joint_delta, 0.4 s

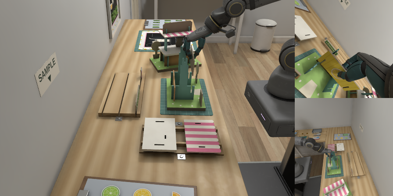R joints 29 -19 28 127 3 30 0, 438 1 992, 6 -11 -99, 100 -6 6, 0, tips 13 34 104, 17 46 105, 3 46 105. Torso joints 467. Base. Camera 609 879 1385, 0 -84 -55, -100 1 -1

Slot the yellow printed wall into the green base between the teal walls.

R519532533556469414535500t501511496i500494498m500497499 B500500500
